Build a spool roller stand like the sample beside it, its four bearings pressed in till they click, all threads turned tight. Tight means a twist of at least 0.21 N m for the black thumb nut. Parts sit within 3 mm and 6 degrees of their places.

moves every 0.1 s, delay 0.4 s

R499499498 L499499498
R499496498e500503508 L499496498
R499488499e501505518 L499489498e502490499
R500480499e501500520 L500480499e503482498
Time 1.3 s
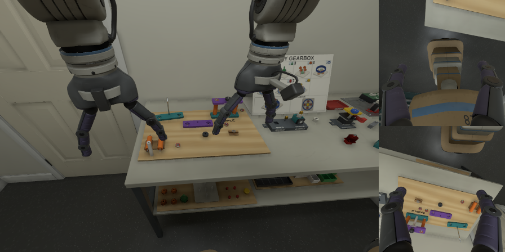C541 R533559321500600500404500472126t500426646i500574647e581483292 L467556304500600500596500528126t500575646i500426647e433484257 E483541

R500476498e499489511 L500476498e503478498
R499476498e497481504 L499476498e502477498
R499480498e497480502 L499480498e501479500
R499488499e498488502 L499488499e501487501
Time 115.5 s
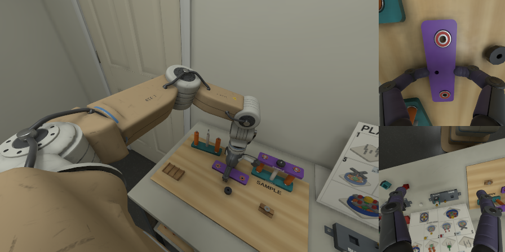C539 R596560239500600500434500575126t500426646i500574647e596490184 L541635342500600500443500418038t500527630i500473630e492542345 E548539

L462457523500494500500e463466511
L460456524500493500500e461467508
L462461523500494501500e465473504
L469468520500495501500e473477500
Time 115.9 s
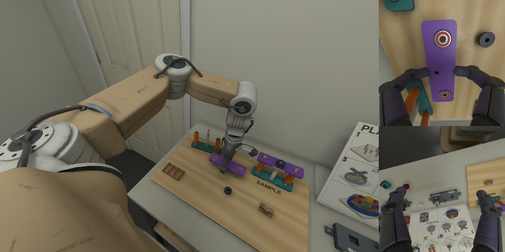C539 R596560239500600500434500575126t500426646i500574647e596490184 L536623346501600500446500416038t500527630i500473630e487535347 E548539

L475476515500496501500e480481498
L481485511e487488498
L486492507500498501500
L493496503
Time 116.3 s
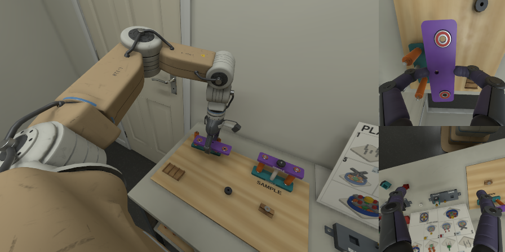C539 R596560239500600500434500575126t500426646i500574647e597490184 L520607356501600500454501411038t500527630i500473630e470522351 E548539

hold
hold
hold
hold
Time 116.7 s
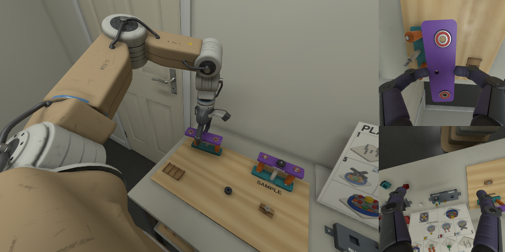C539 R596560239500600500434500575126t500426646i500574647e597490184 L513601361500600500457500410038t500527630i500473630e462516351 E548539

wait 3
L502494503
L505491509
L509492518
L512497524
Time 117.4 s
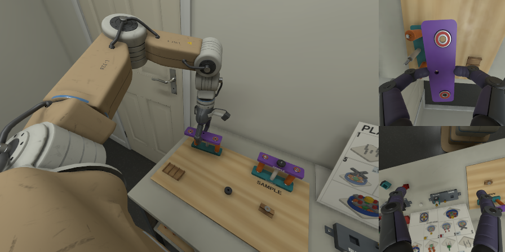C539 R596560239500600500434500575126t500426646i500574647e596490184 L513601361500600500457500410038t500527630i500473630e462516351 E548539

L513501527500501500500
L512504523
L508507515500500500500
L503510507
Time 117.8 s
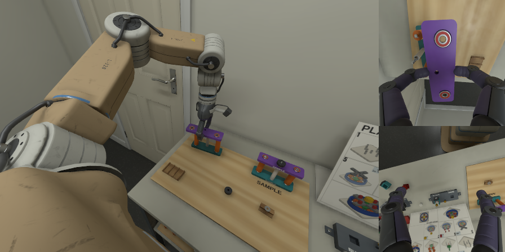C539 R596560239500600500434500575126t500426646i500574647e597490184 L515599365500600500457500410038t500527630i500473630e465516350 E548539

L500510502
L500508499
L499507498
L499506498
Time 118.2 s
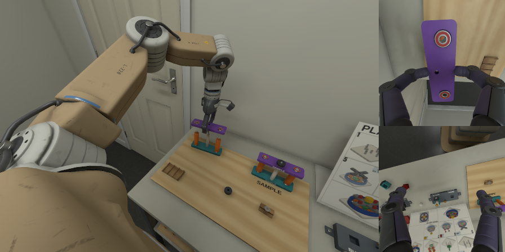C539 R596560239500600500434500575126t500426646i500574647e596490184 L520601375499600499457499410038t500527630i500473630e475518349 E548539

L500505499
L500504499
hold
L499500498
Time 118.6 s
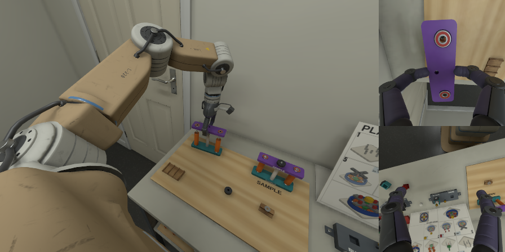C539 R596560239500600500434500575126t500426646i500574647e596490184 L520606376499600499457499410038t500527630i500473630e476521349 E548539

hold
hold
L499502499
L499505499
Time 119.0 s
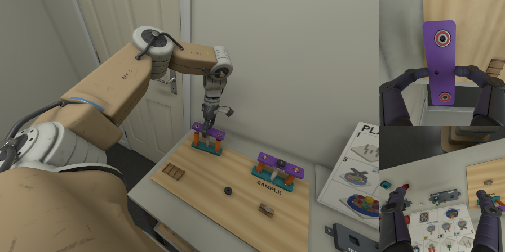C539 R596560239500600500434500575126t500426646i500574647e596490184 L521608376500600499457499410038t500527630i500473630e476522350 E548539

L500507498
L500508498
L499507498
L499505499
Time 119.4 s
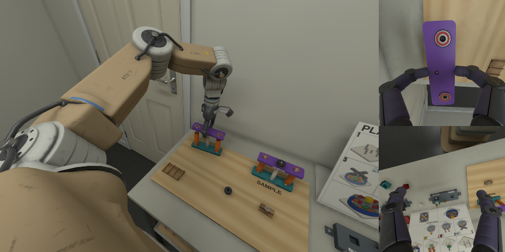C539 R596560239500600500434500575126t500426646i500574647e596490184 L520609376500600499457499410038t500527630i500473630e476523350 E548539

L499502499
hold
Li500518493
hold
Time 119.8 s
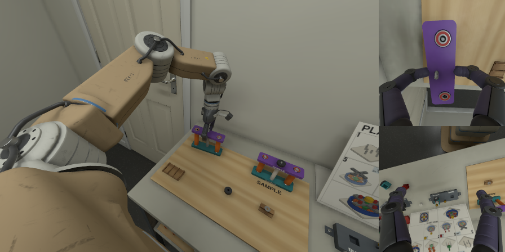C539 R596560239500600500434500575126t500426646i500574647e596490184 L520613376500600499457499410038t500527630i500473630e476525350 E548539

Lt500491496i500514495
Lt500497499i500505499
Lt500501500i500499500
Lt500503500i500497500
Lt500504501i500496502
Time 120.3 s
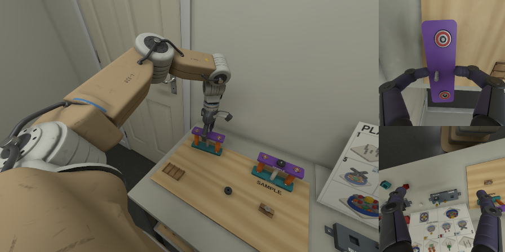C539 R596560239500600500434500575126t500426646i500574647e596490184 L520614376500600499457499410038t500527630i500473630e476526351 E548539

hold
Lt500503501i500498501
hold
hold
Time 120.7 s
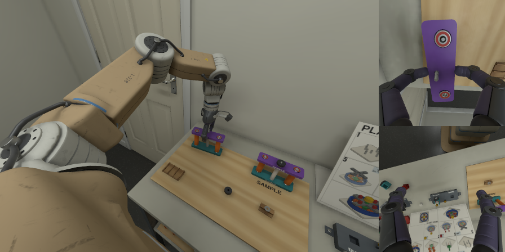C539 R596560239500600500434500575126t500426646i500574647e596490184 L520614376500600499457499410042t500529630i500470630e476526351 E548539

hold
L500491498t500489499i500510499e505494497
L500483497t500497499i500505499e504489496
L502473494500502500500t500498499i500503499
L506468488500504500500t500499499i500502499
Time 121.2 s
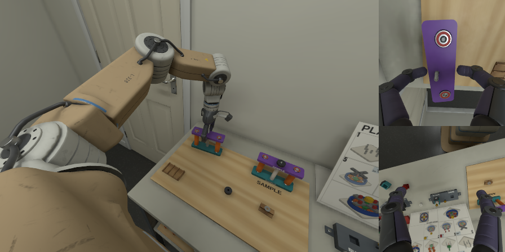C539 R596560239500600500434500575126t500426646i500574647e596490184 L520614376500600499457499410049t500533631i500468631e476526351 E548539

L515473473500506500500t500493498i500509497
L524483458500507500500t500495500i500505500
L529496450500507500500t500498499i500503499
L531509448500508500500t500495498i500508497e526501489
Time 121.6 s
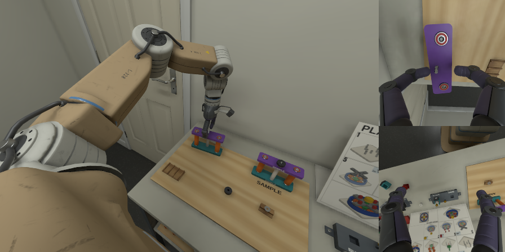C539 R596560239500600500434500575126t500426646i500574647e596490184 L521606375500600499455499411039t500529630i500473631e476522349 E548539

L531516449500508500500t500501500i500502500
L529518451500507500500t500497499i500508498
L529519450499507500500t500502502i500495503
L529519450499508499500
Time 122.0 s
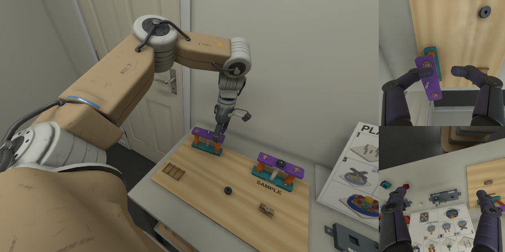C539 R596560239500600500434500575126t500426646i500574647e596490185 L532602357500600500446500416028t500523629i500479629e480517347 E548539

L529519450500508499500
L529519451500507499500e535514473
L528519454500507499500e534513469
L525518458500507499500e530514469
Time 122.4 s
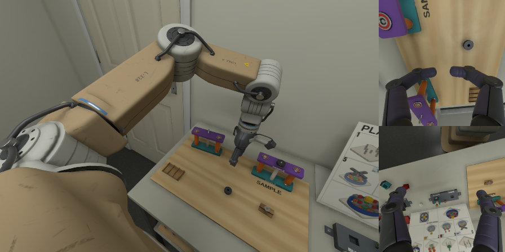C539 R596560239500600500434500575126t500426646i500574647e596490185 L545610336499600500437499422023t500522629i500482629e493520341 E548539

L520516466500505499500
L515513475500504499500
L509512482e512518486
L505509488500502499500
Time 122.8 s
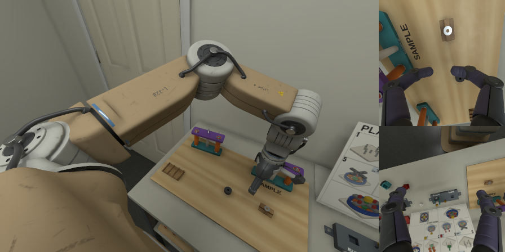C539 R596561239500600500434500575126t500426646i500574647e596490185 L557619316499600500429500430028t500523630i500478631e507526329 E548539

L501505495
hold
hold
hold
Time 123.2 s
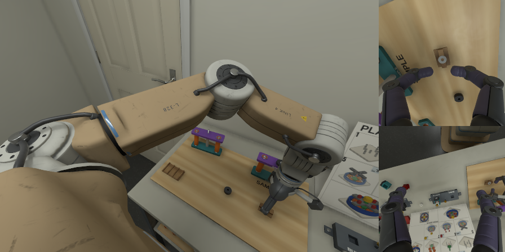C539 R596561239500600500434500575126t500426646i500574647e596490185 L563625306500600500425500434028t500523630i500478631e515533320 E548539

hold
hold
L498499501
hold
L498499501
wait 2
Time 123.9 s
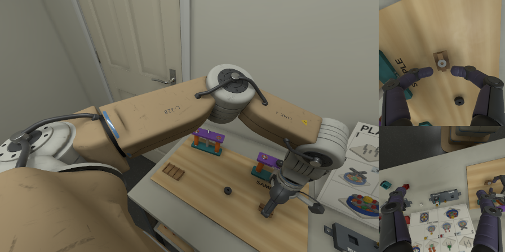C539 R596561239500600500434500575126t500426646i500574647e596490185 L564626305500600500425500434028t500523630i500478631e516535319 E548539

L498498500
L498502500
L498509500500499500500
L498512500
L498511500499499500500
L498509500
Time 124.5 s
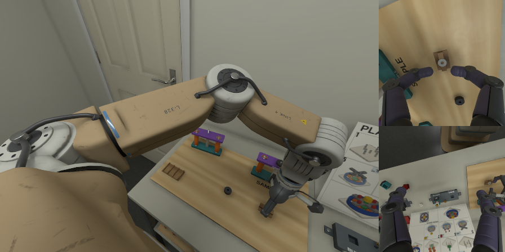C539 R596561239500600500434500575126t500426646i500574647e596490185 L564626306500600500425501434028t500523630i500478631e516535320 E548539

L498507500
L498504500
hold
hold
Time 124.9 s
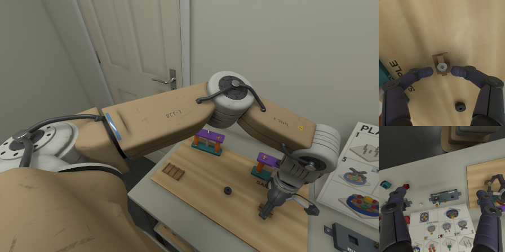C539 R596561239500600500434500575126t500426646i500574647e596490185 L564631306500600500426500433028t500523630i500478631e516538319 E548539

hold
Lt500493500i500505500
hold
Li500505500
Lt500497500i500505500
hold
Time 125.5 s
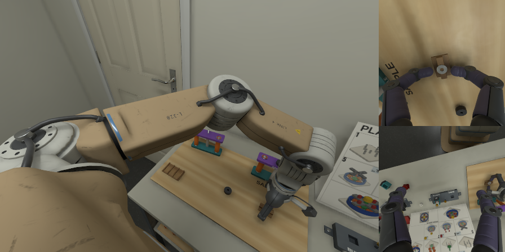C539 R596561239500600500434500575126t500426646i500574647e596490185 L563633306500600499426500433028t500523630i500478631e516540319 E548539

Lt500502499i500501499
Lt500499499i500505498
Lt500498498i500506497
Li500505498
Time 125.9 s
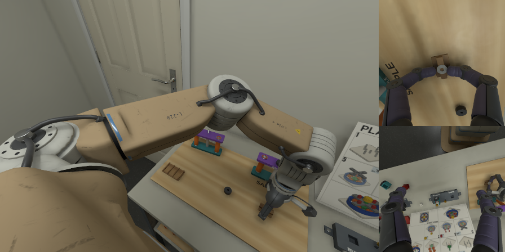C539 R596561239500600500434500575126t500426646i500574647e596490185 L563633306500600500426500433016t500516630i500483631e516540319 E548539

Lt500498499
Li500504499
hold
Lt500497499
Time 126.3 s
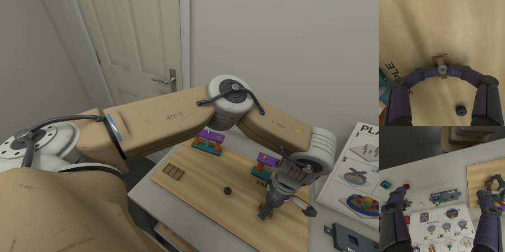C539 R596561239500600500434500575126t500426646i500574647e596490185 L563633306500600500426500433011t500515629i500487629e516540319 E548539

L499496500
L499492500
L497485502t500498500i500503499
L495480505t500499500
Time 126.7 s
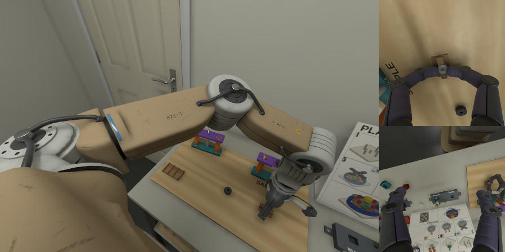C539 R596561239500600500434500575126t500426646i500574647e596490185 L563633306500600500426500433011t500515629i500488630e516540319 E548539

L490476514i500502499
L482474527500499500500
L475474539i500501499
L471477546500499501500
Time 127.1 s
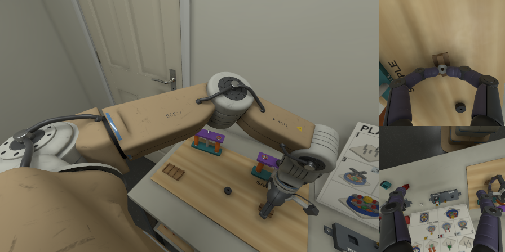C539 R596561239500600500434500575126t500426646i500574647e596490185 L563630306500600500426500433011t500515630i500487630e516538320 E548539

L469478551t500500499
L468480552
L468482551500499500500
L468482551e468487518
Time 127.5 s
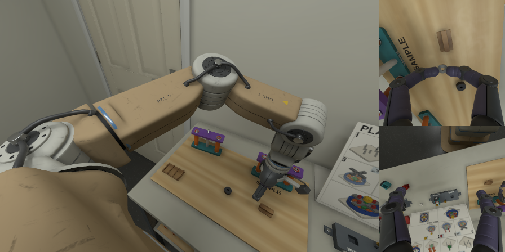C539 R596561239500600500434500575126t500426646i500574647e596490185 L557620317501600500426500433011t500515630i500488630e508531330 E548539

L468483550501499501500t500499500e472485512
L468482551501499501500e475484508
L469482550t500498500i500502500e479486505
L470484548500499500500
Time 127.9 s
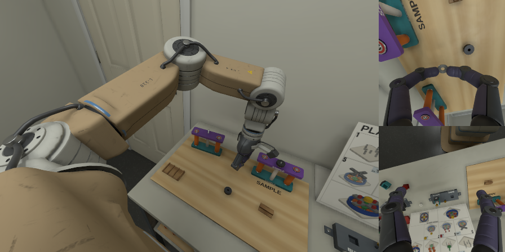C539 R596561239500600500434500575126t500426646i500574647e596490184 L545612339500600500427500432011t500515629i500488630e493525342 E548539

L474487543
L479491534t500499499
L485495523i500501499
L489499516
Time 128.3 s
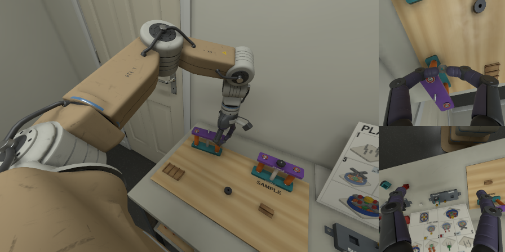C539 R596560239500600500434500575126t500426646i500574647e596490184 L532605360500600500428500431011t500515630i500488630e481519346 E548539

L493501510
L497500503501499500500
L499499499
hold
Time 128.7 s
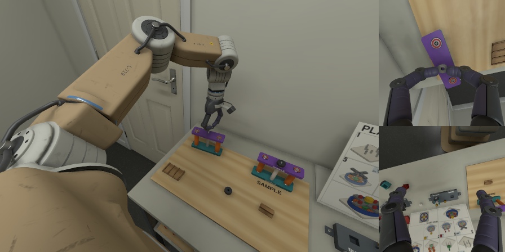C539 R596560239500600500434500575126t500426646i500574647e596490184 L523601376501600499428500430011t500515630i500488631e477518348 E548539

hold
hold
hold
L500498497t500500501
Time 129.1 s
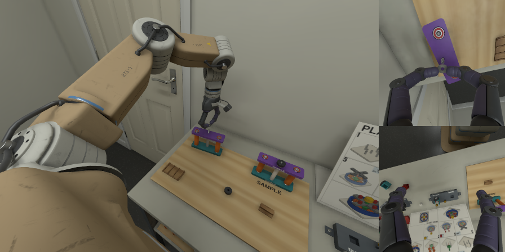C539 R596560239500600500434500575126t500426646i500574647e596490184 L521602379500600500429500430011t500515630i500487630e477519348 E548539

hold
hold
hold
L500503498t500499499
L500507498500500501500
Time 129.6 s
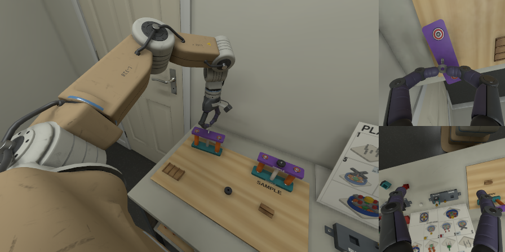C539 R596560239500600500434500575126t500426646i500574647e596490184 L521602378500600500429500430011t500515630i500488630e477519348 E548539

L499508499
L499506499
L499504499
L499503498
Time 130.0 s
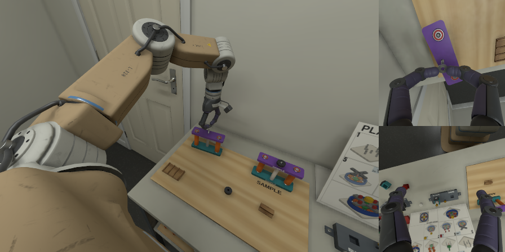C539 R596560239500600500434500575126t500426646i500574647e596490184 L522603378500600500429500430011t500515631i500488630e477519348 E548539

hold
hold
hold
L499500499
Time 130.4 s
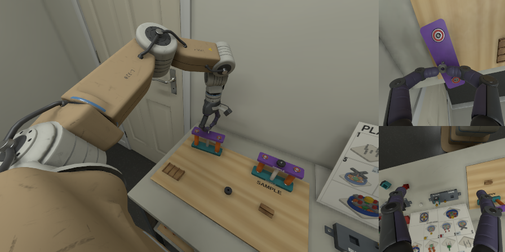C539 R596560239500600500434500575126t500426646i500574647e596490184 L522606378499600500429500430011t500515630i500488630e478521348 E548539

L499501499
L499502498
L499501498
L499501498
hold
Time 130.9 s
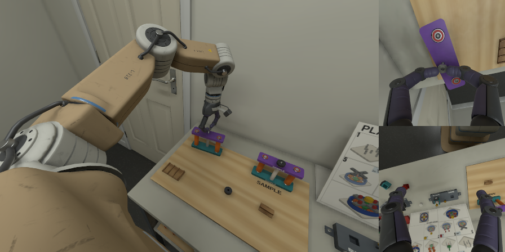C539 R596560239500600500434500575126t500426646i500574647e596490184 L522606378499600500429500430011t500515630i500488630e478521349 E548539

L500500499
hold
hold
hold
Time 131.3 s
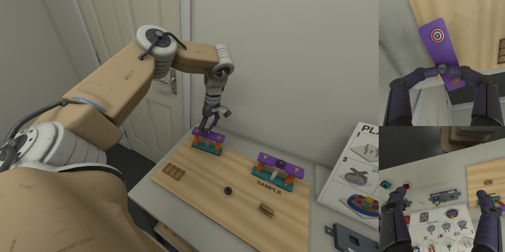C539 R596560239500600500434500575126t500426646i500574647e596490184 L521607378499600500429500430011t500515630i500487630e478522349 E548539

L499502498
L499505498
L499506499
L499505499
L499503498
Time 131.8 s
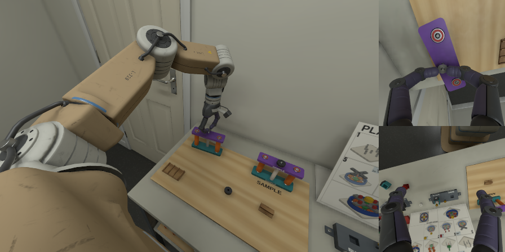C539 R596560239500600500434500575126t500426646i500574647e596490184 L522608378499600500429500430011t500515630i500488630e478522349 E548539

hold
hold
hold
Li500500501
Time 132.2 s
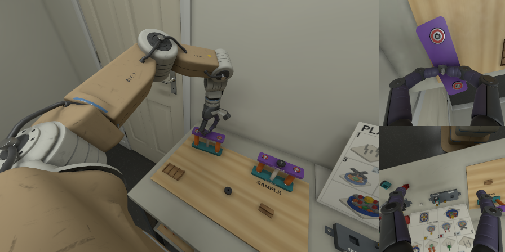C539 R596560239500600500434500575126t500426646i500574647e596490184 L521611378499600500429500430011t500515630i500487630e478524349 E548539

Lt500501500i500501500
Lt500502500i500498500
Lt500505500i500495499
Lt500505500i500493500
hold
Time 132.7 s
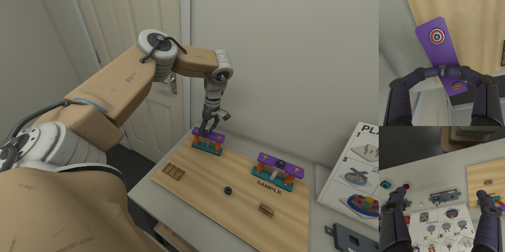C539 R596560239500600500434500575126t500426646i500574647e596490184 L521611378499600500429500430011t500515630i500487630e478524349 E548539

hold
hold
hold
hold
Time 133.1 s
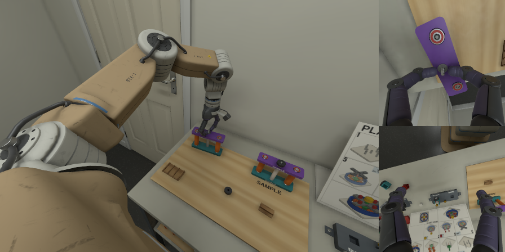C539 R596560239500600500434500575126t500426646i500574647e596490184 L521611378499600500429500430019t500519630i500484630e478524349 E548539

L499492497t500505500i500494500
L500487494t500506500i500493500
L503488482500501500500
L507494469500502500500e497491498
L509500456500503500500
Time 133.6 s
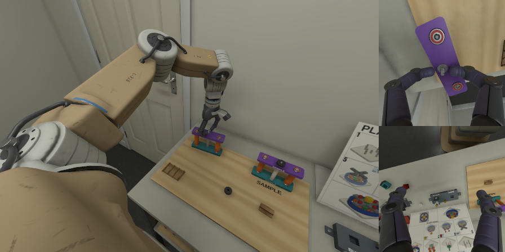C539 R596560239500600500434500575126t500426646i500574647e596490184 L521611378499600500429500430024t500521630i500480630e478524349 E548539

L512503447500504500500
L513506443500504500500
L513507443499503500500
L513509443499503500500e519504494
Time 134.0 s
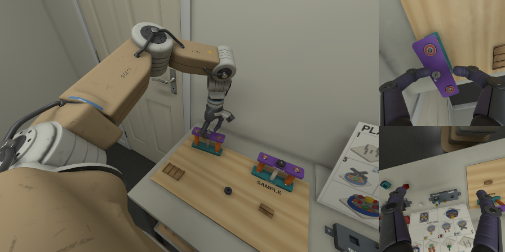C539 R596560239500600500434500575126t500426646i500574647e596490184 L524607369500600500427500431036t500527630i500474630e476521349 E548539

L512512444499504500500e524505491
L511517449499504500500e526509490
L509521455499503500500
L507521468499502499500
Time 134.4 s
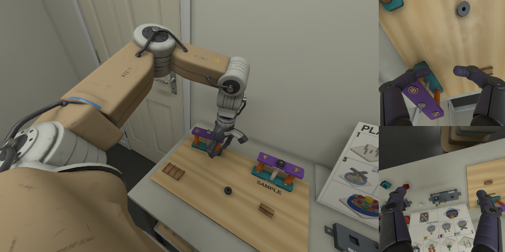C539 R596560239500600500434500575126t500426646i500574647e596490185 L529611346499600501424500435037t500527630i500474630e478521348 E548539

L504521480
L501518489500501500500
L499513495500501500500
L499507498
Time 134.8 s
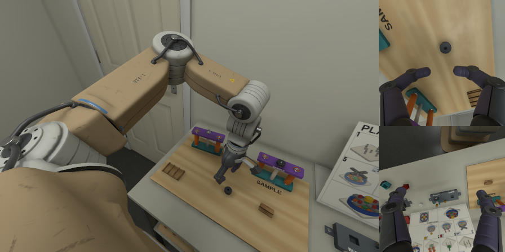C539 R596560239500600500434500575126t500426646i500574647e596490185 L534618326499600501421500439037t500527630i500474630e489524345 E548539

hold
L499499500
hold
hold
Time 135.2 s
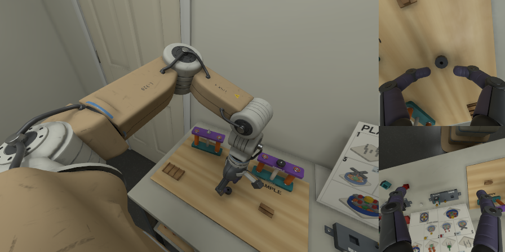C539 R596560239500600500434500575126t500426646i500574647e596490185 L534626321499600500420499440037t500527630i500474630e493530343 E548539

hold
hold
L499499501
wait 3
L500502499500493500500
L501506498500487499500e498528506
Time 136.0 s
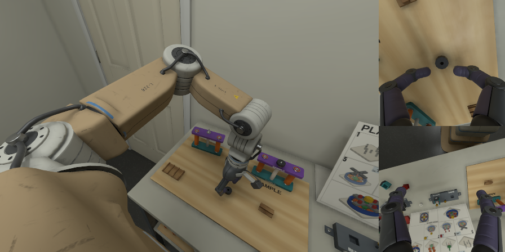C539 R596560239500600500434500575126t500426646i500574647e596490185 L535626322500600500420500440037t500527630i500474630e493530343 E548539

L500508499500485499500e494556508
L498506501500489500500e493547505
L497503502e497520501
Le502503499
hold
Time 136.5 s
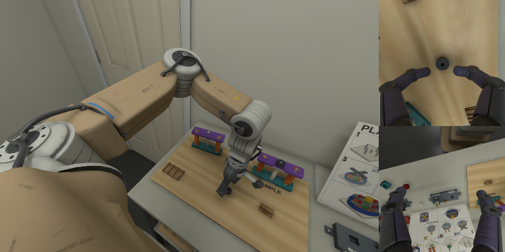C539 R596560239500600500434500575126t500426646i500574647e596490185 L535628322500600500426500433037t500527630i500474630e493535344 E548539

hold
L499501499500513500500e502491499
L499504498500526500500e506482497
L499504498500529500500e507480496
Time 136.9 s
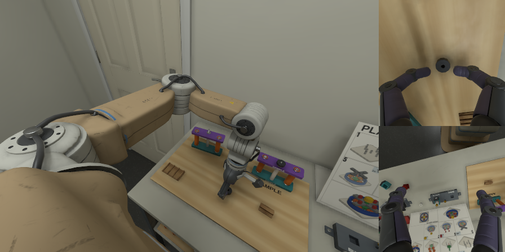C539 R596560239500600500434500575126t500426646i500574647e596490184 L535630322500600500433500426037t500527630i500474630e491547346 E548539

L499503499500525500500e504487497
L499503500500516500500
L498503500500508500500
L499502499
